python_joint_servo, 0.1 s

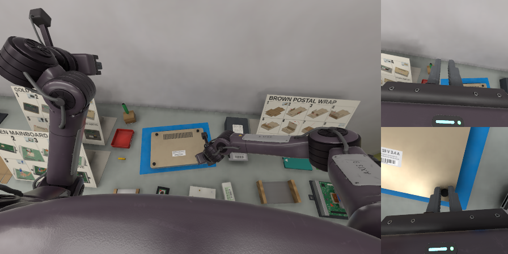R joints 57 22 -110 82 -36 -32 -69, 424 -37 42, 24 13 -96, 47 -88 0, 14. L joints 15 26 -3 135 66 -106 137, 499 331 516, 78 8 -62, 10 -99 0, 14. Torso joints 930. Base. Camera 121 7 827, 52 5 -85, 9 -100 0
right.servo_j([1.000, 0.382, -1.916, 1.424, -0.636, -0.559, -1.212])
right.gripper.move(0.014)
left.servo_j([0.266, 0.455, -0.047, 2.365, 1.143, -1.852, 2.390])
left.gripper.move(0.014)
torso.move(0.930)
base.move(0.000, 0.000, 0.000)

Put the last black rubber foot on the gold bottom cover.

right.servo_j([1.004, 0.389, -1.915, 1.437, -0.642, -0.564, -1.208])
right.gripper.move(0.000)
left.servo_j([0.268, 0.459, -0.047, 2.367, 1.141, -1.857, 2.394])
